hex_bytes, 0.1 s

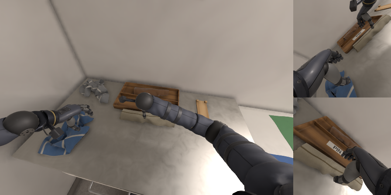R -3 527 409, 1 100 1, 17 -1 98, 75, tips 15 2 124, 21 92 125, 4 92 125, -13 92 121, -28 92 108. L -299 469 299, 7 98 16, -41 18 -90, 69, tips 15 -5 125, 21 -89 126, 4 -89 125, -13 -89 122, -27 -90 109. Base. Head -6 46. Camera 1481, 0 72 70, 100 0 0

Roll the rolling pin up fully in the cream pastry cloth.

8087DB880800800800376800800800800800800800800800800800800800800800800800800800800800472800800800800800800800800800800800800800800800800800800800800
